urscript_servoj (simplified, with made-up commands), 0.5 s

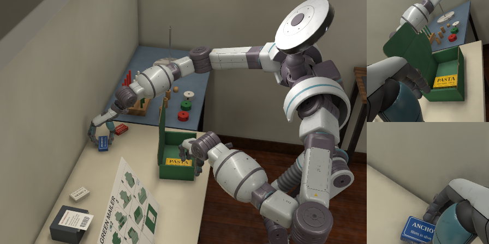R joints 92 35 -80 71 59 -42 45, 938 -151 830, 2 25 -97, 100 6 3, 42, tips 21 24 153, 30 86 155, 6 88 155. L joints 66 73 -44 131 91 -56 -16, 528 205 1003, 4 -9 -100, -42 90 -10, 71, tips 21 -12 153, 30 -103 155, 6 -103 155. Torso joints 466. Base. Camera 655 1572 2243, -5 -80 -60, -100 4 3
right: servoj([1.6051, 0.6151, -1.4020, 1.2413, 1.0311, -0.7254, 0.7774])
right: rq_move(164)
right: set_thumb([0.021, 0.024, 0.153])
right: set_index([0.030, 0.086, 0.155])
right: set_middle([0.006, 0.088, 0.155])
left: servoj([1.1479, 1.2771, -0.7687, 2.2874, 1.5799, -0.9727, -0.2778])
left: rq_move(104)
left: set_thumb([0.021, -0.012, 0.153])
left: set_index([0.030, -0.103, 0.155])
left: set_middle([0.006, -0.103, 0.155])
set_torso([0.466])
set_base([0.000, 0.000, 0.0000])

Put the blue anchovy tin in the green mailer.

right: servoj([1.6365, 0.7041, -1.3686, 1.3839, 1.0361, -0.8080, 0.8065])
right: rq_move(195)
right: set_thumb([0.022, 0.037, 0.151])
right: set_index([0.030, 0.078, 0.154])
right: set_middle([0.006, 0.083, 0.154])
left: rq_move(102)
left: set_index([0.030, -0.104, 0.155])
set_base([0.000, 0.000, 0.0001])
